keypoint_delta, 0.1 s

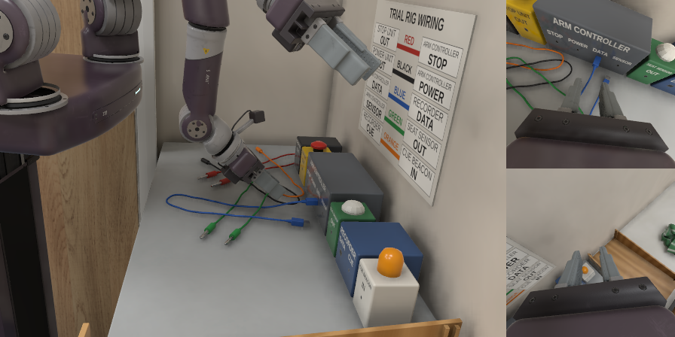R 136 96 569, 70 57 -43, -53 0 -85, 34. L 70 412 901, 73 66 19, 27 -3 -96, 34. Base. Camera 483, 2 38 92, 100 -6 0

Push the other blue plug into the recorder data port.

R500500500 L514515505492501455520499459
